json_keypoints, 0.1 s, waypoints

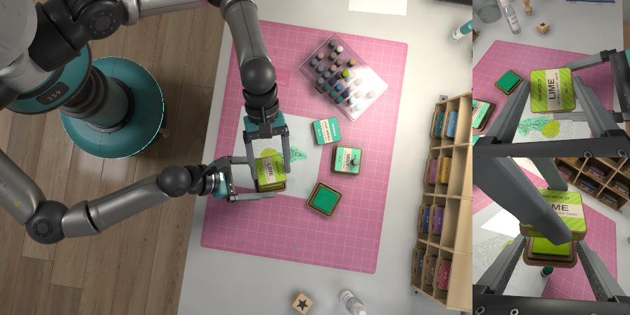R 499 268 95, 49 72 -48, 87 -41 27, 74. L 489 285 155, 73 -34 -59, -42 -91 0, 64. Camera 449 213 1116, -3 3 -100, 59 81 1
{"right": {"points": [439.7, 181.6, 153.2, 457.8, 287.8, 82.4, 539.8, 248.9, 107.7]}, "left": {"points": [400.9, 325.7, 225.7, 471.0, 246.8, 154.8, 506.7, 322.9, 155.2]}}

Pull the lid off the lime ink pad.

{"right": {"points": [439.6, 181.8, 153.7, 461.6, 286.1, 84.1, 535.6, 251.1, 107.0]}, "left": {"points": [398.8, 324.7, 229.4, 472.1, 250.6, 159.0, 503.1, 318.9, 159.4]}}
